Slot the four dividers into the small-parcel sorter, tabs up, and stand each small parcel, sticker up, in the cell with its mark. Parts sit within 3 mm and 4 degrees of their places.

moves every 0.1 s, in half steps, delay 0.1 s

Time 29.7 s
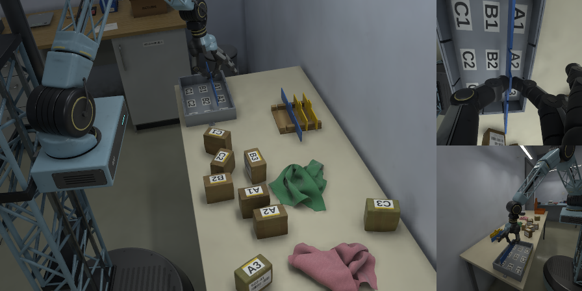C538 R474723654513599499598487516000t500490675i530600675m500510677r470600675e415574586

hold
R500500500
R500504500
R500508500
R500512500500500503500
R500512500
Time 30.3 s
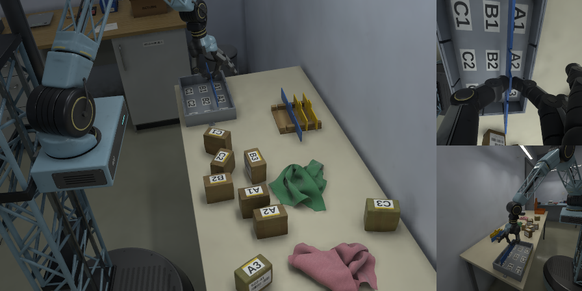C538 R474725654513599499598488516000t500490675i530600675m500510677r470600675e416575587

R500510500
R499508502
R498506503
R500508503
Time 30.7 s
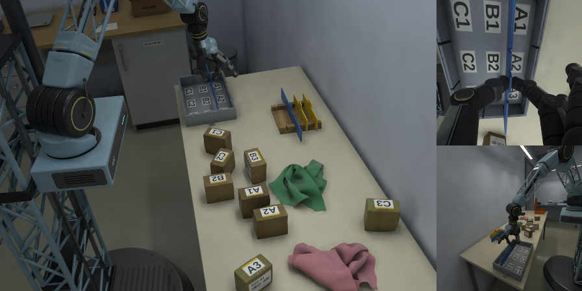C538 R474727654512599499598488516000t500490675i530600675m500510677r470600675e417576588

R500510500
R500512500
R500512497503500500500
R500512497
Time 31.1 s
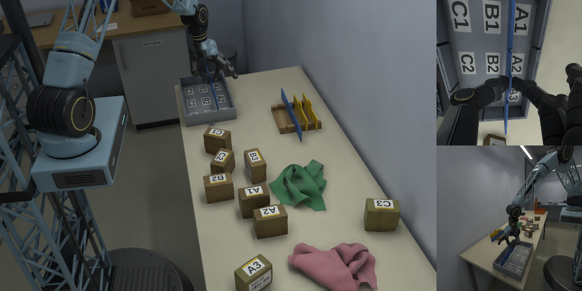C538 R474729654512599500598488516000t500490675i530600675m500510677r470600675e417578589

R500512497503500500500
R501512498503500500500
R501512498
R500510497502500501500
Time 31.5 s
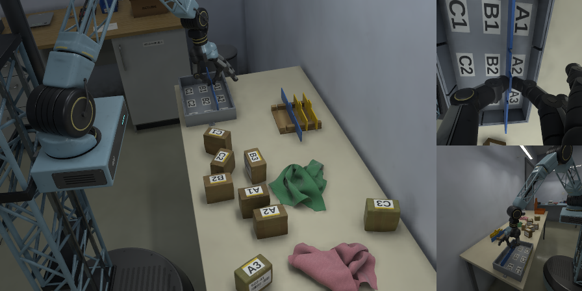C538 R474732654512599502598488516000t500490675i530600675m500510677r470600675e418578589

R498512499
R500512500
R500512500
R500510500
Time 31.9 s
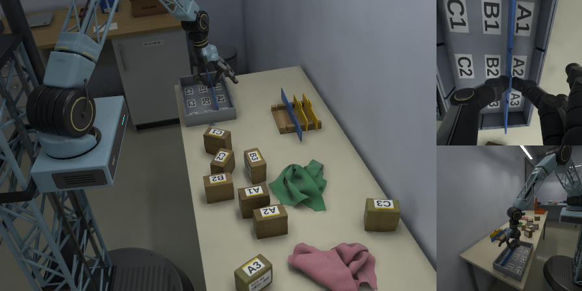C538 R474734654512599502598488516000t500490675i530600675m500510677r470600675e419580590

R498510499
R500512500
R500512500
R501512498
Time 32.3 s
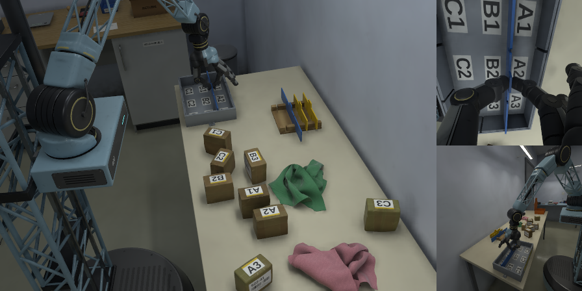C538 R474737654512599502598488516000t500490675i530600675m500510677r470600675e420581591

R500510497
R498510499
R500506500
hold
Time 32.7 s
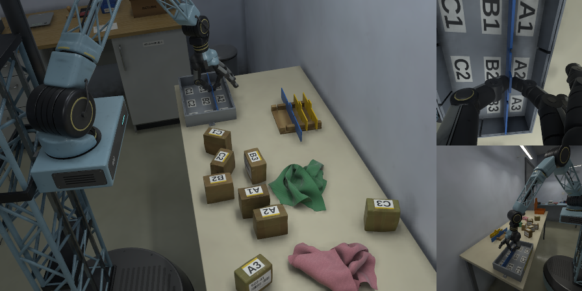C538 R474738654512599502598488516000t500490675i530600675m500510677r470600675e420582591

hold
Rt500515493m500474487
R500500500t500504499m500493498
Rt500499500m500500501
Rm500501500
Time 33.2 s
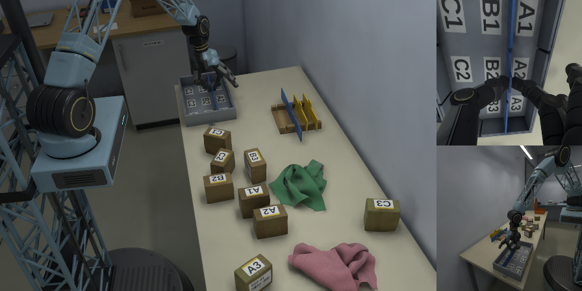C538 R474738654512599502598488516000t500488675i530600675m500512678r470600675e420582591

Rt500499499
R500498500m500500499
R500484500t500496500m500503499
R501466498t500496500
R513448492
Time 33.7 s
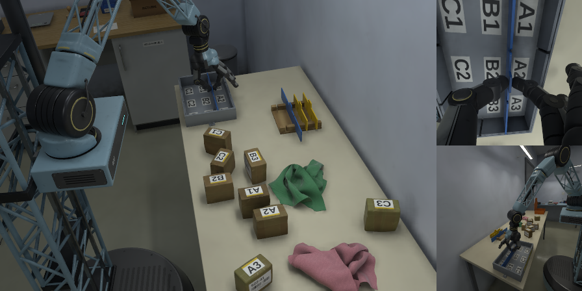C538 R474738654512599502598488516003t500487675i530600675m500513677r470600675e420582591

R528442481t500497500i500511493r500511493
R556448467t500497501i500518488m500501501r500515491
R578460453500502500500i500519487m500501501r500516490
R592474445i500515489m500501501r500513490
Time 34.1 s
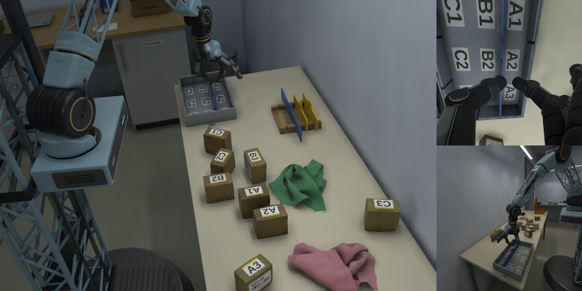C538 R481726649512599502598488516010t500482675i530612667m500516677r470611668e423574583

R593482444500502500500i500509493r500507494
R594488445i500505496r500508493
R596490446500502500500t500499500i500502498r500510492
R595496443i500501499e546508477
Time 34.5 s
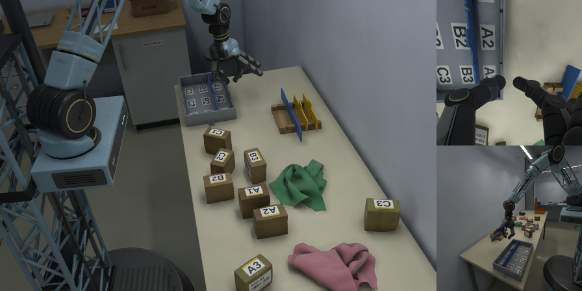C538 R497723640512599502598488515011t500482676i530624658m500517678r470617664e431574578

R593498444500502500500i500501499r500504496e546512477
R593500444i500503497e550514475
R597502444500502497500e554516473
R595506443e556518474
